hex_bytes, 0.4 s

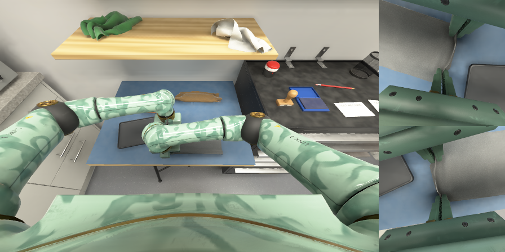R -89 547 208, 4 99 16, 100 -4 4, 3. L -86 547 303, 5 100 -7, -100 5 -3, 4. Base. Head 0 58. Camera 1381, 0 85 53, 100 0 0

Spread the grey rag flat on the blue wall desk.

813806797800800800F30804800798800800800FFF800800800800800
